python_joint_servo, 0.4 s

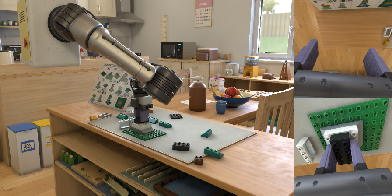R joints 46 41 -81 122 -128 89 68, 353 -145 76, 0 0 -100, 18 -98 0, 30. L joints -28 86 36 113 90 -98 21, 372 525 334, 0 0 -100, 0 -100 0, 94. Torso joints 579. Base. Camera -235 -1213 413, 49 85 -20, 87 -50 -1
right.servo_j([0.806, 0.722, -1.412, 2.127, -2.241, 1.558, 1.179])
right.gripper.move(0.030)
left.servo_j([-0.496, 1.507, 0.628, 1.964, 1.569, -1.713, 0.359])
left.gripper.move(0.094)
torso.move(0.579)
base.move(0.000, 0.000, 0.000)

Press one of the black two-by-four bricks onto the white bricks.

right.servo_j([0.804, 0.726, -1.413, 2.125, -2.244, 1.553, 1.175])
right.gripper.move(0.018)
